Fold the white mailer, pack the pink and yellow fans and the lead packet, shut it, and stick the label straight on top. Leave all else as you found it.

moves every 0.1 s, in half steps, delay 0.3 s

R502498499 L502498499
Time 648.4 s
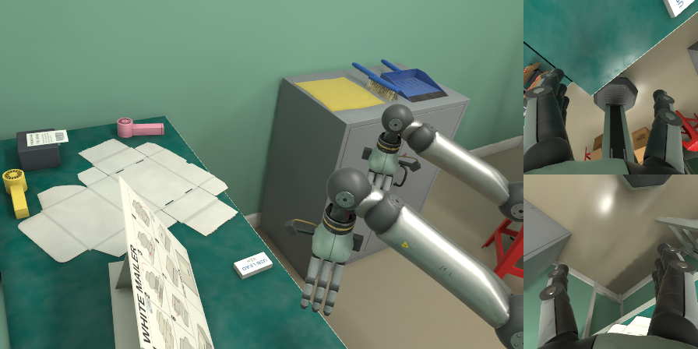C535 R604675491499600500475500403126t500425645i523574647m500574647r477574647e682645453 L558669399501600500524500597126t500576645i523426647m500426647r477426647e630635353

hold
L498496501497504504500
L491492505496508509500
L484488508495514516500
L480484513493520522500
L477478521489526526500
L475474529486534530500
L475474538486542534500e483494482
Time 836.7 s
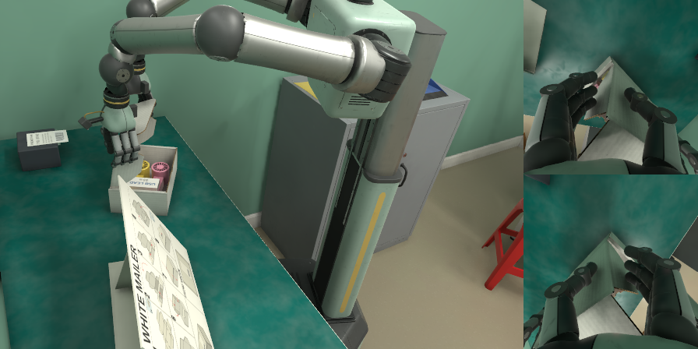C535 R425659531491600499561506579040t500471645i523528647m500528647r477529647e472564588 L428660479491600499429495570040t500530645i523472646m500472646r477471647e495563445

R531514504497500524500 L532516501498500526500
R534518505498500530500 L534520500498498530500
R537524505497500533500r500498500 L536524499499500532500
R534528505497500533500 L534530500499500532500
R528524506497500529500t500499500i500502500m500501500r500499500 L530530500498500530500r500503499
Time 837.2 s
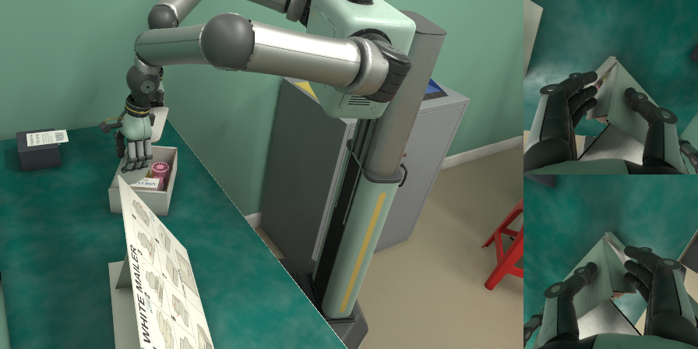C535 R432663531475597498560517578040t500470645i523528647m500528647r477528647e473565595 L435664480475597498431484570041t500530645i523472646m500472646r477472647e499563434

R514496513499500516500t500498500m500502500r500501500 L518520500499500519500
R500458521 Lt500498499
R497424515498502501500r500502500e513454520 L503502501
R505410504497506499500t500502500i500497500m500498500r500498500e515444510
R518428486493522495500i500498499r500498499 Lt500497500
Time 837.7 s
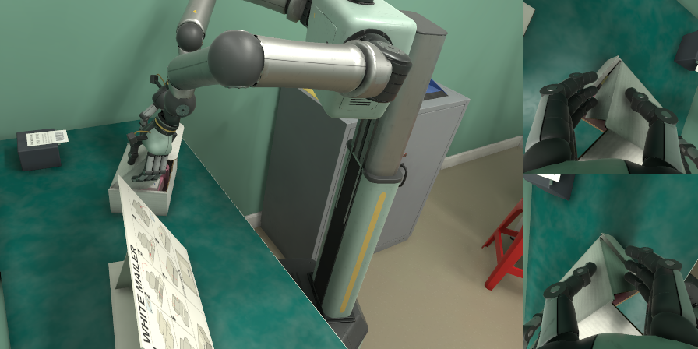C535 R437665534453588497555531578043t500469645i523529647m500529647r477528647e473568600 L441670480453588497436468570041t500531645i523472646m500472646r477472647e503567425

R528454472487536489500t500507499i500496499m500496499r500495499e502464465 Lr500502500
R531478465485542488500t500502500i500499500m500498500r500499500e501468454
R530486466485542488500t500504499i500497500m500497499r500498500e502470453
R532492467485542488500t500499500i500500501m500500501r500501500e502476456 Lt500497500
R532492467485542488500m500501500r500501500e499488464
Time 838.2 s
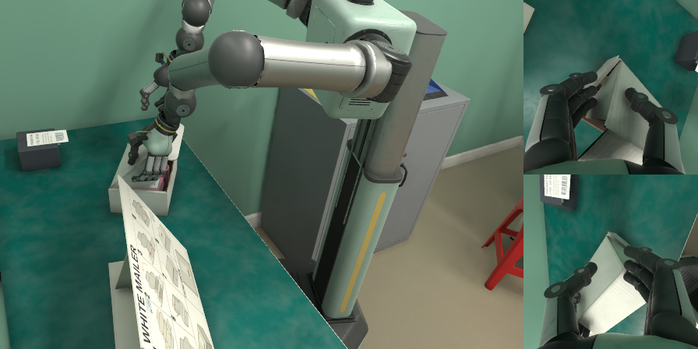C535 R441648531458591498570534563038t500471645i523527646m500527646r477526646e476555600 L441670480453588497436468570041t500531645i523472646m500472646r477472647e503567424

R533494469485542488500i500501500m500501500e499494469
R531498468485542488500e502488470 Lt500497500
R528512463485538490500e497500465
R524528460489530492500
R515524474493516495500 Lt500496499
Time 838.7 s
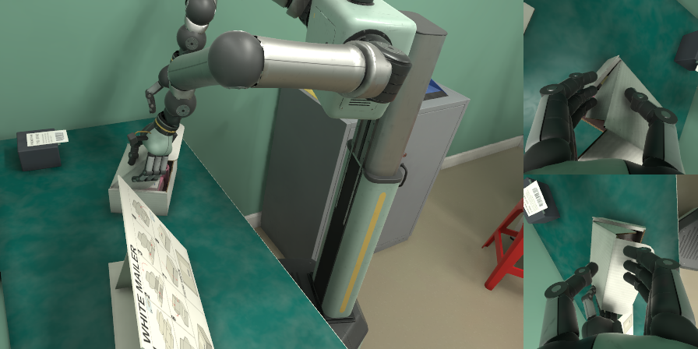C535 R449647522468595500592531525037t500472645i523527647m500527646r477527646e476550589 L441670480453588497436468570040t500530645i523472646m500472646r477472647e503567424

R505508493 Lr500503499
R503498501498500501500
hold
hold
R503512501500500509500
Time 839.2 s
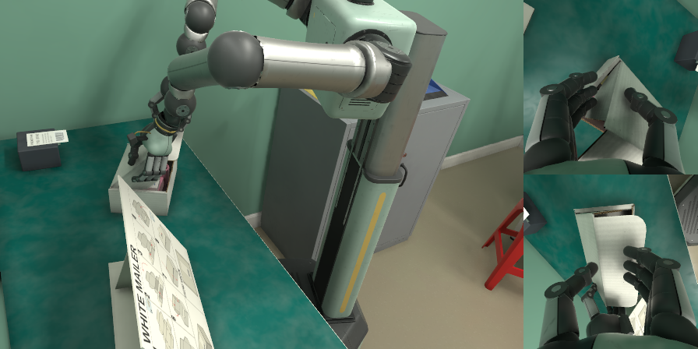C535 R453651515473596498596527506038t500472645i523527647m500527646r477527646e475552583 L441670480453588497436468570040t500530645i523472646m500472646r477472647e503567424

R504528498499500519500
R499534498498500526500
R493530499499500528500
R488528499499500519500
R481526499
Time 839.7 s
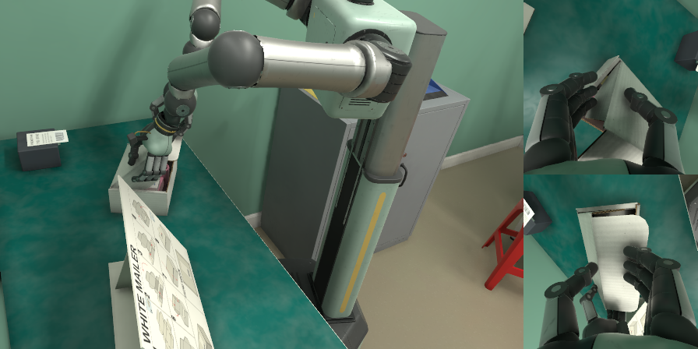C535 R453655515464593498593536506038t500471645i523527647m500527646r477527646e475553581 L441670480453588497436468570040t500530645i523472646m500472646r477472647e503567424

R470526500500500496500
R466526500501500486500
R482522500500500491500r500499500 L503502501
R503520501498500505500 L504506500499500503500t500497500
R512520501499500514500 L507510501500500504500
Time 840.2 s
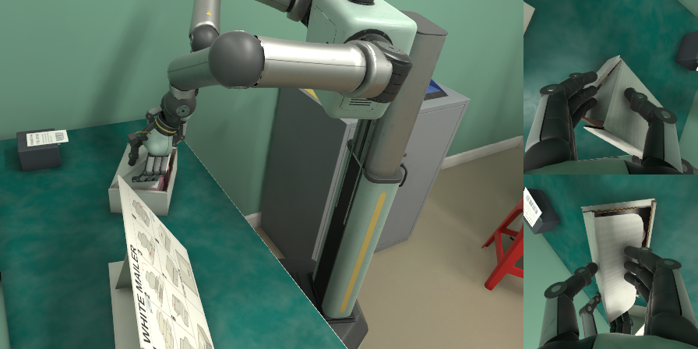C535 R448663514457590498590543506038t500471645i523528647m500527646r477528647e474558578 L441670480453588497436469570040t500530645i523472646m500472646r477472647e503567425

R513520502499500514500i500499500e499512478 L509512500501500506500
R513520502499500514500 L508518498499500507500t500499500
R512518501499500516500m500499501r500499500 L507516496499500507500
R512518501499500516500r500498500 L504494486500500504500r500503499
R512518501499500514500 L501468472t500499500
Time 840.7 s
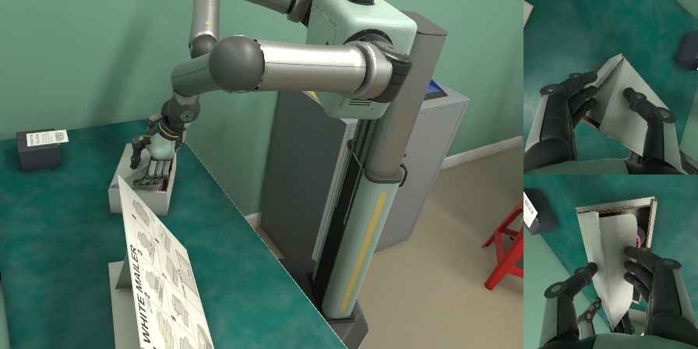C535 R448668515452588497588548505038t500471645i523527646m500527646r477527646e473562576 L442673479450586497438466571038t500528645i523472646m500472646r477472647e503569424

R513520502500500513500i500499500 L503434458t500501500r500502500e530458466
R514520501500500513500 L509420452r500499501e541446458
R514518501498500513500m500499500 L508444468r500498501
R514516501498500513500t500502500
R510512502 Lt500501500
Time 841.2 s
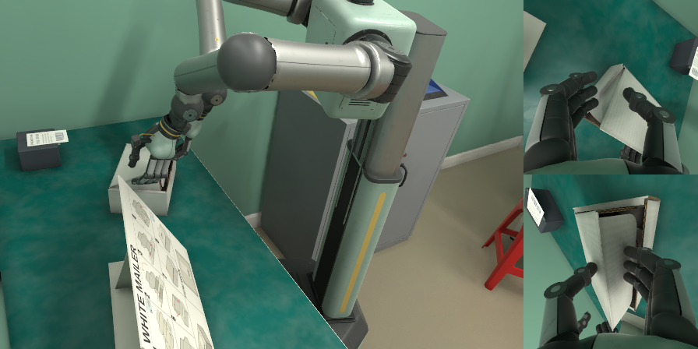C535 R451673515441581497581559505039t500470645i523527646m500527647r477527647e473566569 L443664472447585497439465571038t500528645i523472646m500472646r477474646e508565418

Lr500499500
Rt500504500i500499501 L501498502
Rt500504500
hold
Rt500505499r500499500
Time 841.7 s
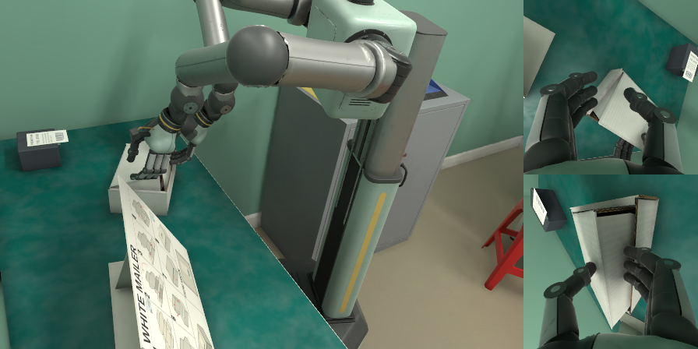C535 R453676515436577496577564505040t500469645i523527647m500527647r477527647e474570564 L443660469448585497439465571040t500529645i523472646m500472646r477472647e511561414

Rm500499499 L501498502
Rt500506499i500498499 L501496502
hold
Ri500498499
Rt500506499
hold
R504500503501500488500t500505499i500499499m500499500r500499500
R506498503504500469500
R506498503503500455500m500499500
R508498502502500449500i500501500m500501500r500500499
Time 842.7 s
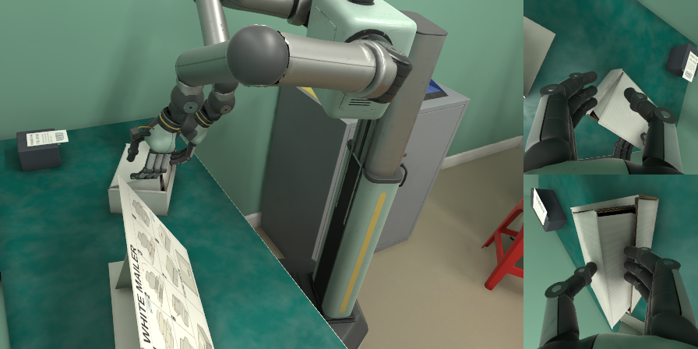C535 R453676515436577496577564505039t500470645i523527647m500527646r477528647e474570564 L443660469448585497439465571040t500529645i523472646m500472646r477472647e512560414

R508500502501500447500t500504498 L502498504
R505504502502500449500r500501499e498506522
R505510502503500455500r500501500
R507514501503500467500
R507516501500500479500t500502499
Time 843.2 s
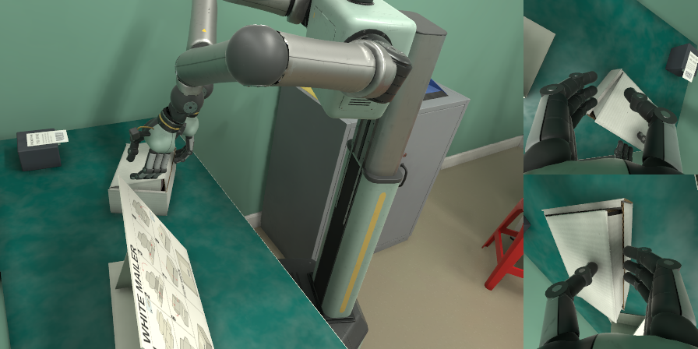C535 R455676515470595498595530506038t500471645i523527646m500527646r477527646e472567577 L443660469448585497439465571040t500529645i523472646m500472646r477472647e512560414

R504516503500500491500t500501500
R505516504t500500501
R504514503t500499501
R504510503t500499501
Rt500498501
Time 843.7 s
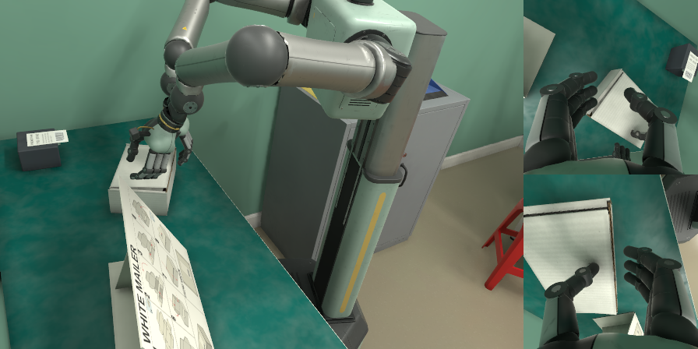C535 R456680515496600500600504506037t500473644i523527646m500528646r477528646e471571578 L443660469448585497439465571040t500529645i523472646m500472646r477472647e512560414

R501502502t500498501
Rt500498501
R501500502t500497501
hold
Rt500496500
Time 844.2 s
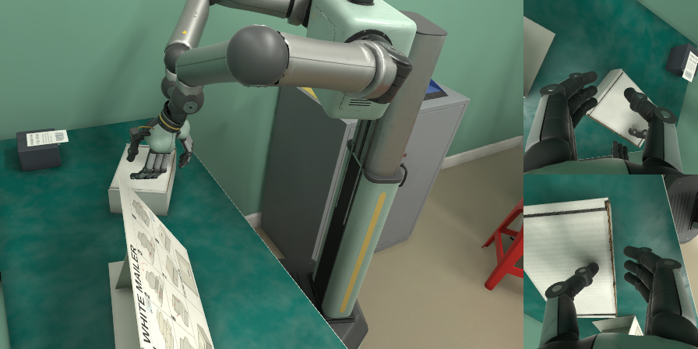C535 R457682515496600500600504506037t500473644i523527646m500528646r477528646e471572578 L443660469447585497439465571040t500529645i523472646m500472646r477472647e512560414

Rt500496500
hold
R497478506499500503500t500504500i500497500m500497500r500497500 L498498505498504496500t500496500i500503500m500503500r500504500
R488438515498498505500i500496500m500495500r500496500 L494500514496514488500t500495500i500505500m500505500r500505500
R466422525494494519500 L489500522494522485500t500495500r500505500
R438438533490488537500t500504500i500496500m500495500r500496500 L487500523493524483500t500499500i500500501m500499500r500501500
R418458537487484548500t500501500i500501500m500500501r500500501e510468565 L489500522492524481500t500496499i500502500m500502500r500502500
R411466538486482550500t500505499i500498500m500498500r500498500e511480567 L489500522494522480500t500499500i500501500m500501500
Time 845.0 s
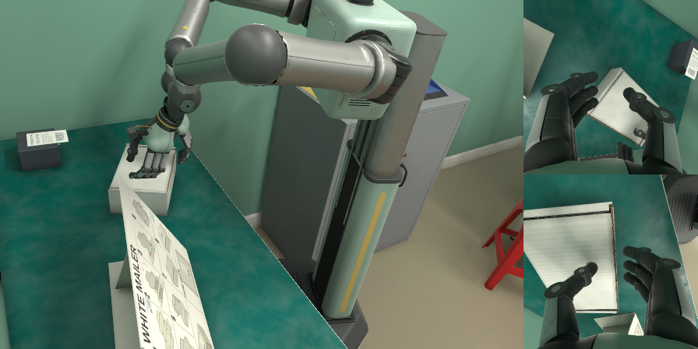C535 R455676516494600499600506507036t500472645i523525646m500526646r477526646e472568580 L442660470451587498441468574036t500527645i523474646m500474646r477475647e511560416

R409470537486482550500t500502500r500498500 L486502521495522482500t500497500m500501500
R409476537484482551500t500503499i500499500m500497499 L488502520495524482500t500493498i500504499m500503499r500504499
R409486537485482549500t500507498i500496499m500495499r500496499e516544594 L488502520492524481500t500500501i500501500m500501500r500501500
R408500540487484543500t500499500i500501500m500501500r500501500e518572594 L488502520492524481500t500501500
R404516542489488540500t500503500i500498500m500499500r500498500e519584578 L486502521493524483500t500503501r500499501
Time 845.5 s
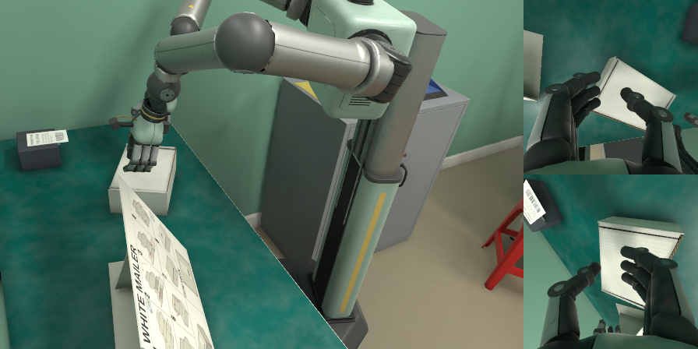C535 R432664525456588485587546517028t500477644i523522646m500522647r477523646e474560599 L439661476466594502454482587029t500524645i523477647m500477646r477478647e506559423

R404530542489490535500t500497502i500500501m500502501r500500501e518590560 L488502520495524482500r500499500
R410538539491490530500 L488502520495522482500
R410542539491490530500t500498501e512584519 L489504517493522483500
R409542537491490530500 L489502517492524481500
R411544538492490527500e501584481 L490502519494524480500
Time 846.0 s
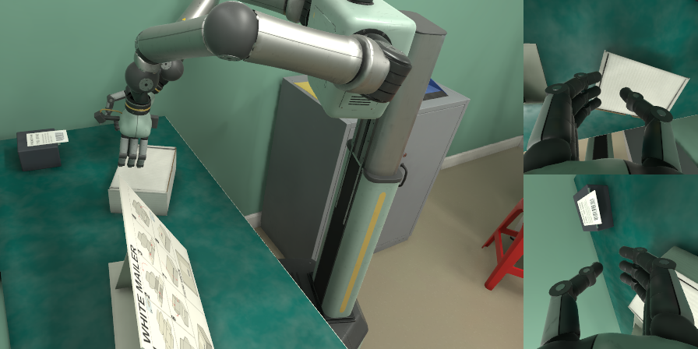C535 R406665535429563469560577520023t500479644i523521646m500520646r477521646e479577620 L435662482484599502473494596028t500523645i523478647m500478646r477478647e499558436

R433532527494492523500e502572478 L492500515495518487500
R471516513496496514500e501544486 L497500506
Re501518493
hold
hold
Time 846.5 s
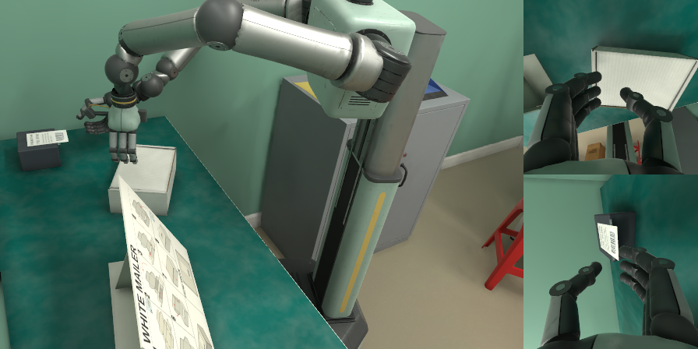C535 R382675546419543459538590519026t500477645i523521647m500521647r477521647e481597620 L432663487500600498493502600028t500523645i523478647m500478646r477478646e494561454

hold
hold
L504500498
hold
hold
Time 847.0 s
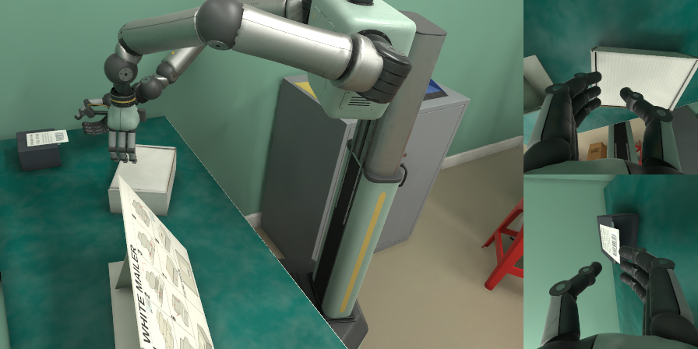C535 R381675545419541458536591518026t500477645i523521647m500521647r477521647e481598620 L432663487500600498493502600028t500523645i523478647m500478646r477478646e494561455

hold
hold
R483528493493500513500
R466556486486500525500t500502500i500498500m500498500r500498500
R463554481488500524500t500503499m500498499r500498499
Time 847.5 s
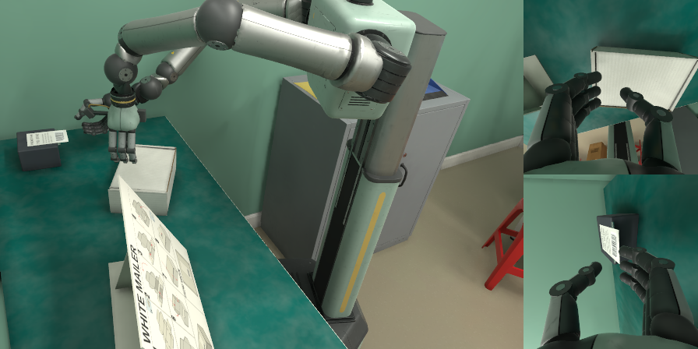C535 R381676545419541458536591518026t500477645i523521647m500521647r477521647e481598620 L432663487500600498493502600028t500523645i523478647m500478646r477478646e494561455

R462526479493500517500t500502500m500498500r500499500
R465510478495500512500
R472504481
R485500490499502503500
R496498497
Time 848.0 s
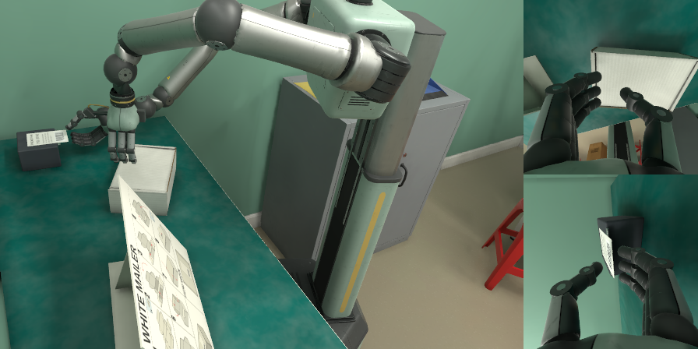C535 R372685542414524455522597511023t500479645i523519647m500520646r477519646e482616606 L432663487500600498493502600028t500523645i523478647m500478646r477478646e494561455

hold
Rt500502500i500498500m500498500r500498500
Rt500505500i500495500m500494500r500494500
Rt500505500
Rt500505500i500495500m500494500r500494500
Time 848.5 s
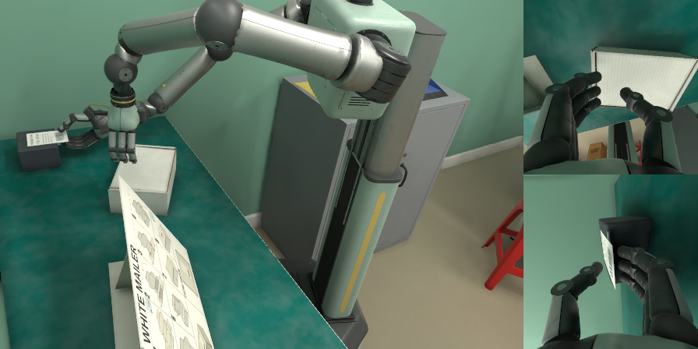C535 R368686540413521456519598510022t500479645i523519647m500519647r477520647e482620598 L432663487500600498493502600028t500523645i523478647m500478646r477478646e494561455

Rt500505500i500495500m500494500r500494500
Rt500505500i500495500m500494500r500494500
R504496498t500505500i500495500m500494500r500494500
Rt500505500i500495500m500494500r500494500
Rt500505500i500495500r500495500
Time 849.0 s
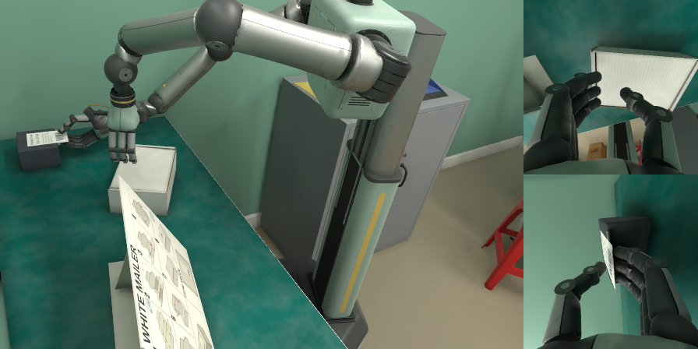C535 R368686540413521456519598510011t500484645i523514647m500513647r477514647e482620598 L432663487500600498493502600028t500523645i523478647m500478646r477478646e494561455

Rt500505500i500495500
Rt500502499i500499499m500498499r500498499
Rt500504498i500499499m500496498r500498499
Rt500507496i500498498m500494497r500496498
hold
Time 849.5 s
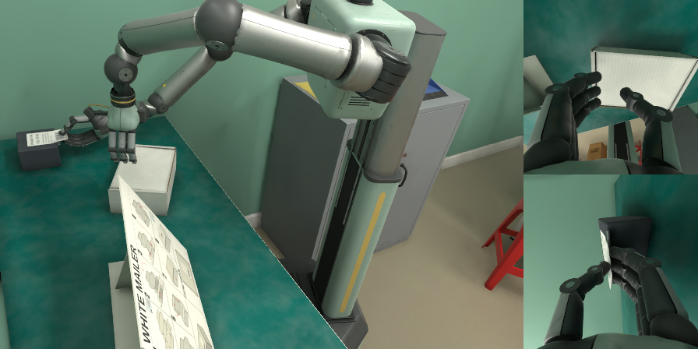C535 R368686540413521456519598510000t500491645i523506647m500506648r477505647e482620598 L432663487500600498493502600028t500523645i523478647m500478646r477478646e494561455

R504496500t500507496i500497499m500493497r500496498
R511486503t500507497r500498499
R519470506503500496500m500492497
R523446508505500488500t500505498m500491496
R522426504509502482500
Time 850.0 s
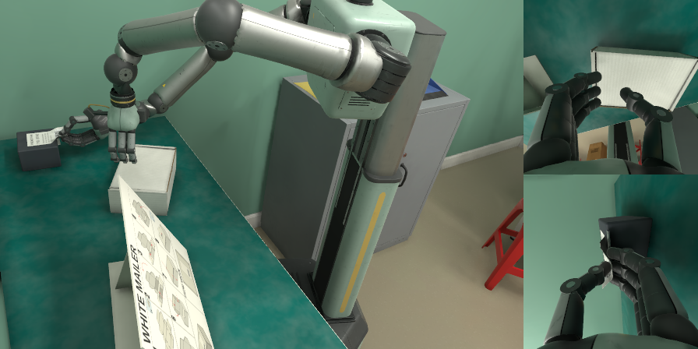C535 R368686540413521456519598510000t500492644i523504645m500506647r477501645e482620598 L432663487500600498493502600028t500523645i523478647m500478646r477478646e494561455

R544428490510506481500e487410552
R570436474509510482500
R588448465506512486500
R597454460505514488500
R601460460503516489500
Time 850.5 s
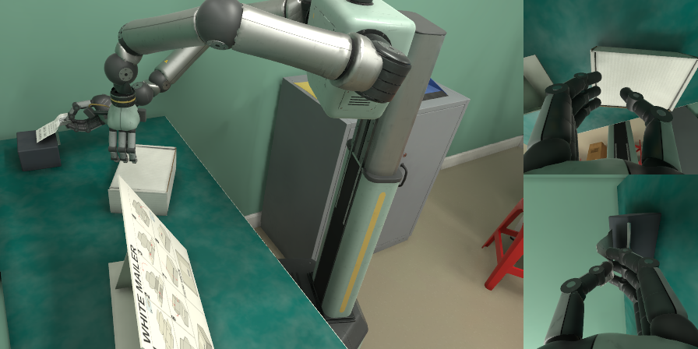C535 R374672540415533459530594514000t500493644i523502645m500507648r477501645e479602613 L432663487500600498493502600028t500523645i523478647m500478646r477478646e494561455

R597464460503516489500
R600472458503516489500e494498489
R602480457504516491500e493518479
R604488456502516492500
R602496457502514492500
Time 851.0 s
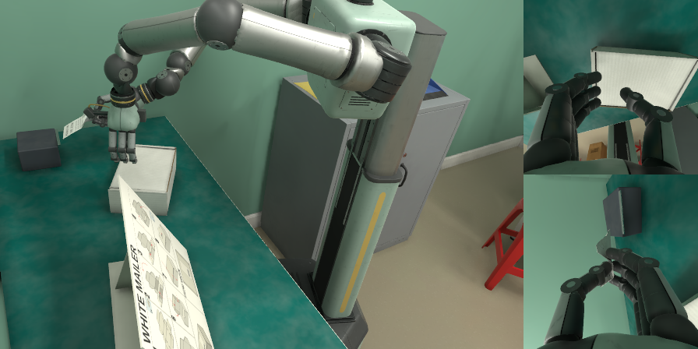C535 R399661531415545472543589513000t500493644i523502645m500507648r477501645e480593621 L432663487500600498493502600028t500523645i523478647m500478646r477478646e494561455

R602504457502514492500t500504499m500490496
R604512456502514492500
R601516460503512494500
R599518461502512495500
R581526469501512497500
